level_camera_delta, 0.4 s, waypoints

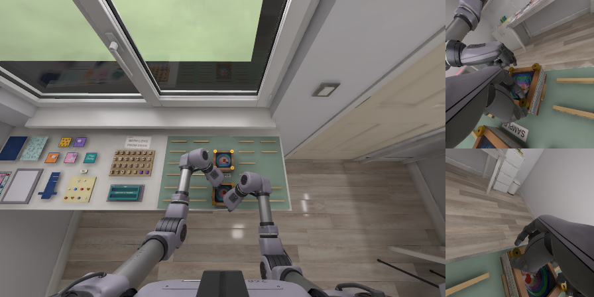R 52 848 13, -3 100 -3, -70 -4 -71, 14, tips 15 26 124, 22 66 125, 5 43 72, -11 40 63, -27 38 57. L -44 849 122, 3 100 -3, -67 4 74, 7, tips 14 -30 124, 22 -62 125, 5 -43 68, -12 -42 60, -27 -39 54. Base. Head 0 69. Camera 924, 0 93 36, 100 0 0

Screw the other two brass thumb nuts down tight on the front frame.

R500499500499497500500t500500500i500501500m500500501r500500501l500500501 L501500500500500500493t502485495i499513496m500499498r500499498l500500499 B500500500 E499500
